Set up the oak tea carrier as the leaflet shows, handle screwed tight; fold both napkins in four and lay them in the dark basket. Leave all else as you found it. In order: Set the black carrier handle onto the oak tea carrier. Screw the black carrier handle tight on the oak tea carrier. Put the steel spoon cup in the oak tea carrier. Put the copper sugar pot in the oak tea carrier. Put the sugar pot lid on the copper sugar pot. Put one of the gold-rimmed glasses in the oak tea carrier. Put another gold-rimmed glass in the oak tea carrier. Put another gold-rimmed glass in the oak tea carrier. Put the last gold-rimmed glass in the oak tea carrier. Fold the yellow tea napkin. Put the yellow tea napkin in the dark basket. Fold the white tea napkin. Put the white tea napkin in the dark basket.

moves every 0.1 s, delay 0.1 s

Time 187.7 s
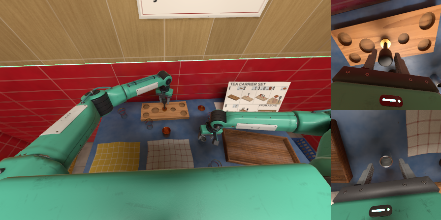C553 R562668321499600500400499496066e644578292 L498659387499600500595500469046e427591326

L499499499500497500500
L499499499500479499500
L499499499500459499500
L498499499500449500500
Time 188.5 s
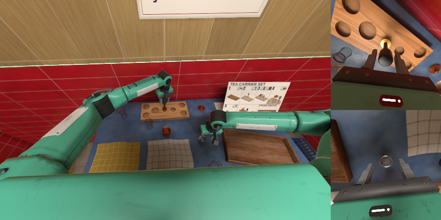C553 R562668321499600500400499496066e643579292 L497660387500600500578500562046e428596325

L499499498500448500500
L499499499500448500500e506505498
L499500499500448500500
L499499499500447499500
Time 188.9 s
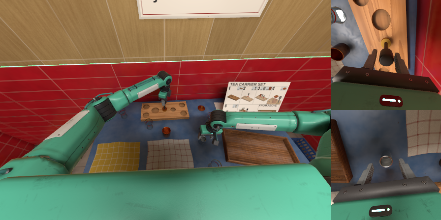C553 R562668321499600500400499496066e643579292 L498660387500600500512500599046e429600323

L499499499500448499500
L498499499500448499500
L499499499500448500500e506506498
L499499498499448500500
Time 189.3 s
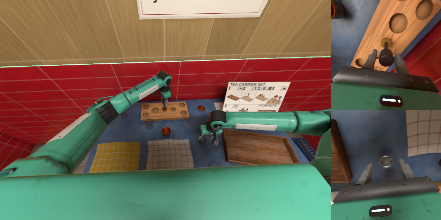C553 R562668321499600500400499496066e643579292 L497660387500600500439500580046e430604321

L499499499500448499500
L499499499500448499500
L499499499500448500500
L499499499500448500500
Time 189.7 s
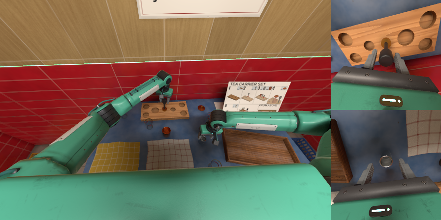C553 R562668321499600500400499496066e644578292 L498659387500600500401500514046e433608319

L499499499500448499500e508507496
L499499498500448499500
L498499499500447500500
L499499498500448500500
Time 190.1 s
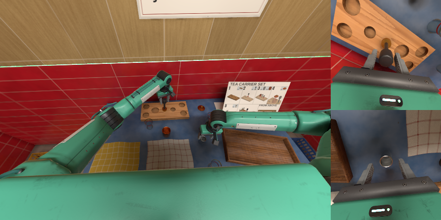C553 R562668321499600500400499496066e643579292 L498659387500600500419500441046e436612317

L499499499500448499500
L499499499500448499500e510507495
L498499499500447500500
L499499499500448500500
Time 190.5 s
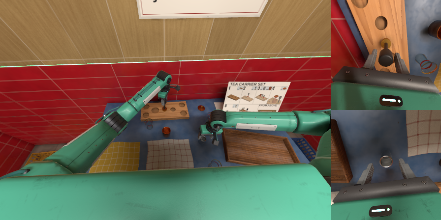C553 R562668321499600500400499496066e643579292 L497659387500600500484500401046e440616314

L499500498500452500500
L499499499501469500500
hold
L498498499500498500500
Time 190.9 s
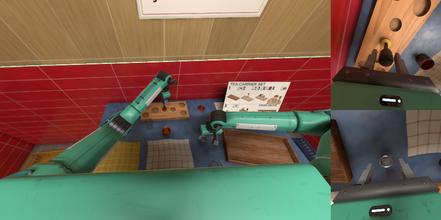C553 R562668321499600500400499496066e643578292 L498659387500600500539500408046e444619312

L498499499500500500500
L499499499500500500460
L499499499500501500460
L499499499500501500460
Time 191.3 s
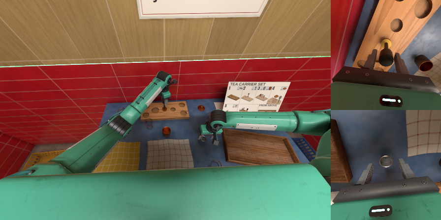C553 R562668321499600500400499496066e643578292 L498659387500600500540500408033e444619312

L499499499500500500490
L499499499500503500490
L499499499501521500490e494493506
L499499499501541500500
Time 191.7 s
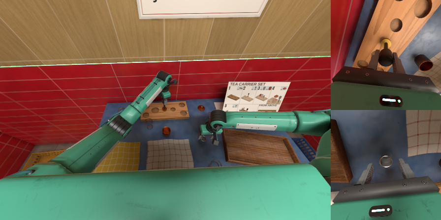C553 R562668321499600500400499496066e643578293 L498660387500600500534500406033e443618312

L499499499501551500500
L499499499501553501500
L500499499501552501500
L500499499501552501500e491487509
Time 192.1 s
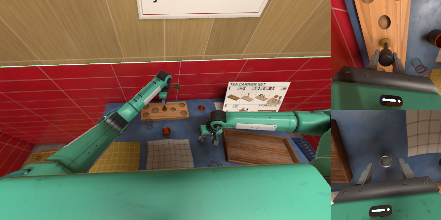C553 R562668321499600500400499496066e643579292 L497660387500600500462499408033e438614315

L500499498501552500500
L500499498501552500500
L500499498500552500500
L500499498500553500500
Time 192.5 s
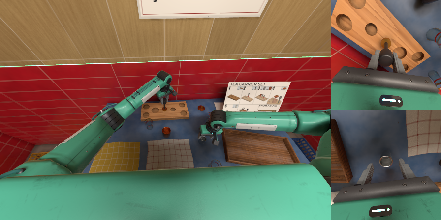C553 R562668321499600500400499496066e644578292 L498660387500600500408500460033e434610318

L500499498500553500500
L500499498500552500500e495487507
L500499498501552500500
L499499498501552501500
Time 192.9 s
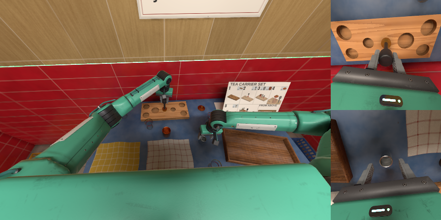C553 R562668321499600500400499496066e644578292 L498660387500600500407500536033e431605321

L499499498501553501500
L499499498501553501500
L499499498501552501500
L499499498501552501500
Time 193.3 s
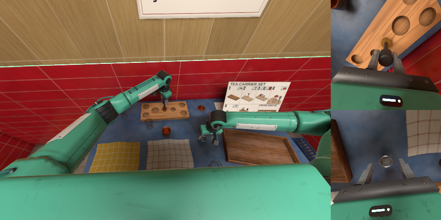C553 R562668321499600500400499496066e644578292 L498660387501600499459501591033e430601322

L499499498501552501500e500488505
L499499498501552501500
L499499498502552501500
L500499498502553500500
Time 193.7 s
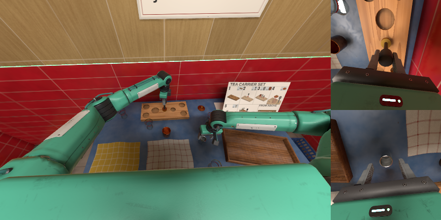C553 R562668321500600500400500496066e644579292 L498660387500600499534501594033e429598324

L500499498501553500500
L500499498501552500500
L500499498501552500500
L500499498501553500500e500491504
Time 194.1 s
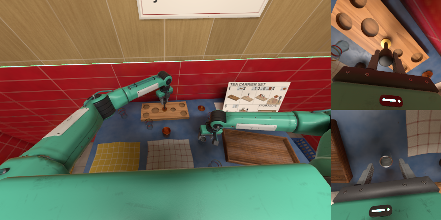C553 R562668321500600500400500496066e644579292 L497660387499600500590501543033e428595325

L500499498500553500500
L500499498500550500500
L499499499500485500500
hold
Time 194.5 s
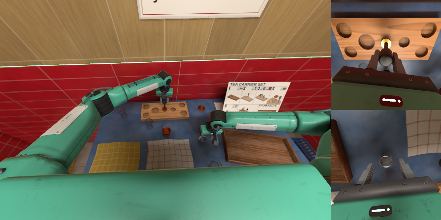C553 R562668321499600500400499496066e644579292 L497660387498600500598502479033e428593326

hold
hold
hold
L499499499501499499513
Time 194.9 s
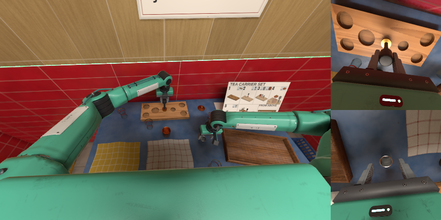C553 R562668321499600500400499496066e643579292 L497660387498600500599502510033e428593326

hold
L499499499500500499500
hold
hold
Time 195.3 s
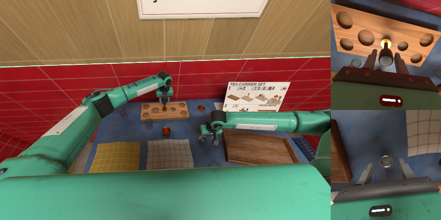C553 R562668321499600500400499496066e643579292 L497660387499600500599501510046e428594326

L499499499500498500500
hold
hold
L499499499500499500460
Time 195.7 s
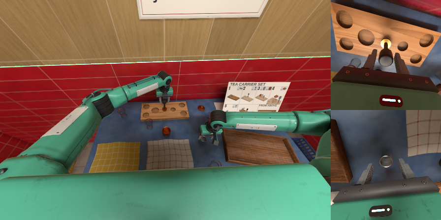C553 R562668321499600500400499496066e643579292 L497660387499600500599501512046e428594326

L499499499500499500460
L499499498501500500462
hold
L499499498500501500500
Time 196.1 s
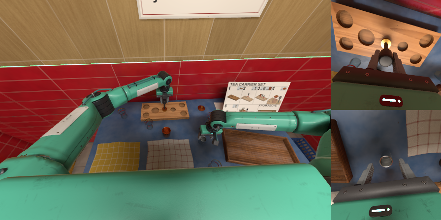C553 R562668321499600500400499496066e643579292 L497660387499600500599501513033e427594326

L499499498500509500500
L499499498500520500500
L499499498500526500500
L499499498500527500500
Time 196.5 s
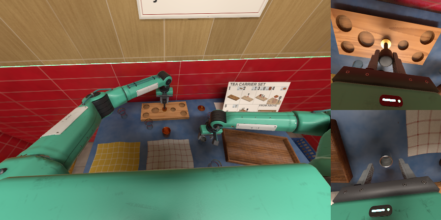C553 R562668321499600500400499496066e643579292 L497660387499600500600501494033e427593326

L499499498500528500500e502493503
L499499498500528500500
L500499499500520500500
hold
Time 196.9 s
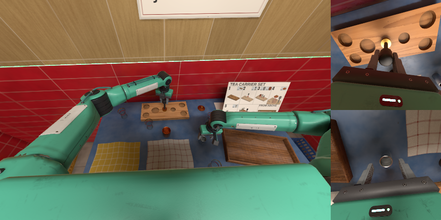C553 R562668321500600500400500496066e644579293 L497660387499600500591501458033e427591327

L500499499500503500500
hold
hold
L500499499500508500500
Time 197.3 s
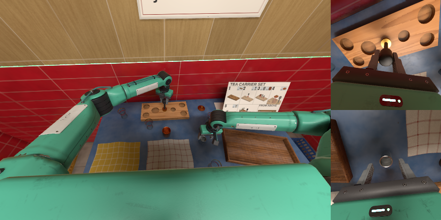C553 R562668321499600500400499496066e644579292 L497660387499600500589501455033e427591327

L500499499500513500500
L500499499500511500500
hold
hold
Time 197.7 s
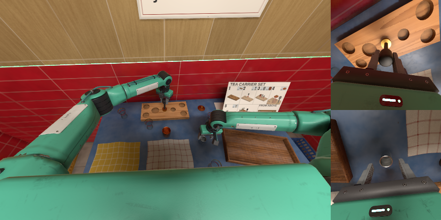C553 R562668321499600500400499496066e644579292 L497660387499600500584501446033e427591327

R499506501
R499514503
R499522502
R499525501
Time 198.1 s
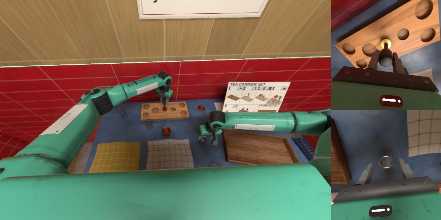C553 R562672322499600500400499496066e642581293 L497660387499600500584501445033e427591327

R500522500
R499515500
R499507499
hold
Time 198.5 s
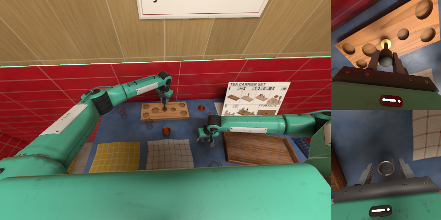C553 R562681323500600500400500496066e640585294 L497660387499600500584501445033e427591327

hold
hold
R499499499500500499460 L499499498500502500515
R499499499500500499460
R499499499500500500460
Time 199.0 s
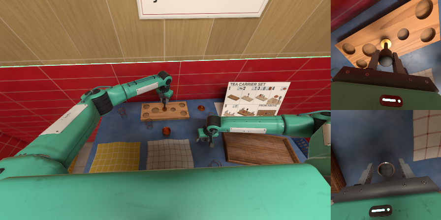C553 R562681323500600500400500496045e640585295 L497660387499600500583501445045e427591327

R499499499500500500460
hold
hold
R499494499 L499493499
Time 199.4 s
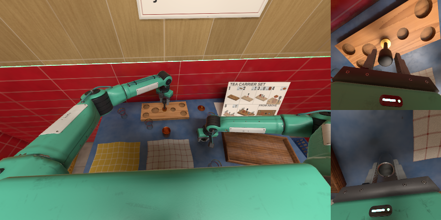C553 R562681323500600500400500496039e640585295 L497660387499600500583501444048e427591327

R499485499 L499484499
R496474503501504500500 L494476496501499500500
R490466511500509500500 L484472490500498500500
R481469522500513500500 L471477484500496499500
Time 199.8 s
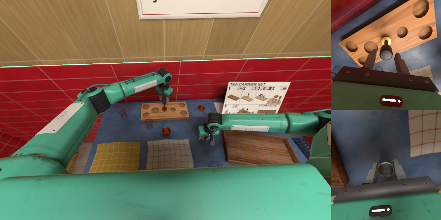C553 R560672325500600500400500502039e640582295 L494651385499600500584501445048e421587327

R473482534500516500500e477500529 L459491479500495499500
R469494540500518499500 L452501476500494500500
R469498541500518500500 L451503474499493500500
R471499539501518500500 L452503473499493500500e453501480
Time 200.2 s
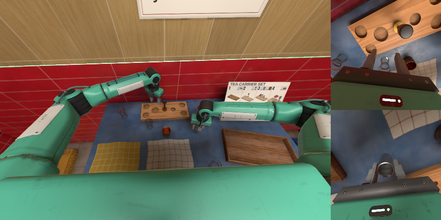C553 R549667341500600499404500527039e630583307 L477649376500600501588501453048e401588321

R473499537501518500500 L453503472499493500500e454498478
R473498536501518500500 L452502473500492500500e456500475
R473498536501518500500 L452503474500492499500e457501472
R472498538501518500500 L452503474499493499500
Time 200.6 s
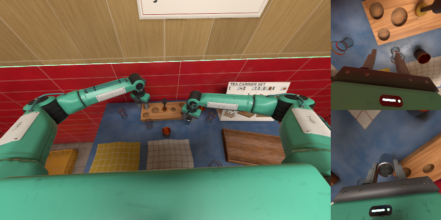C553 R538667358500600500415500552039e617586317 L457651365500600501593500463048e381588310

R471499538501517500500 L452503474499493500500
R471498539501517500500 L452502474500493500500
R471498540501518500500 L453502474500493500500
R471498540501517500500 L455503474500493500500
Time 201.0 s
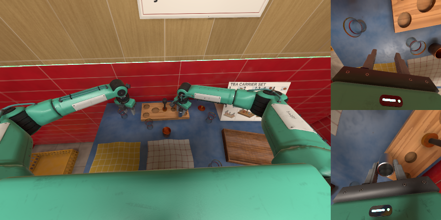C553 R525667375501600500431501573039e601589326 L436652354501600501596499473048e364586294

R472499539501516500500 L457503475499494500500
R478503531501512500500 L465504480499496500500
R487510518501507500500 L478507488500497500500
R496511507 L490508493
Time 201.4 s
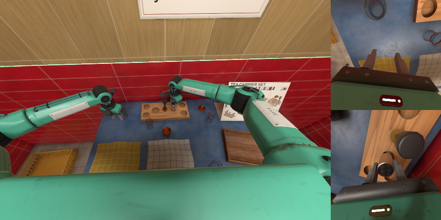C553 R516669388501600500446501584039e585591330 L422655346501600501598499480048e355584282

R502506501
hold
hold
R500499499 L500499499
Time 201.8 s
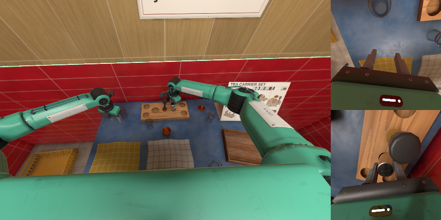C553 R515671389501600500446500584039e584591330 L421656345501600500598499480048e354584281

R501500499
R503501498
R504503498
R504504498
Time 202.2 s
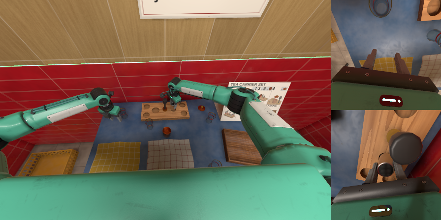C553 R516672388501600500446500584039e584592330 L420656345501600500598499480048e354584281

R503504498
R502504499
R501504499
R501504499
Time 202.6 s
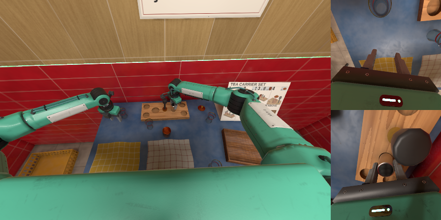C553 R517674388501600500446500584039e584593330 L420656345501600500598499480048e354584281

R501504499
R501504499
R501504498
R501504499
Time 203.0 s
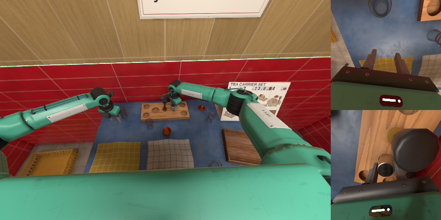C553 R517676388501600500446500584039e583594329 L420656345501600500598499480048e354584281

R501504499
R501504499
R501505499
R501504499
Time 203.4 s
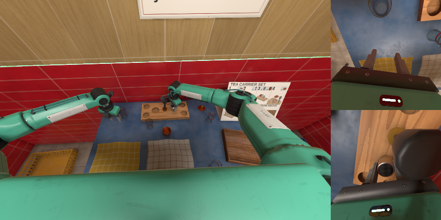C553 R517678388501600500446500584039e583595329 L420656345501600500598499480048e354584281

R501499499
hold
hold
hold
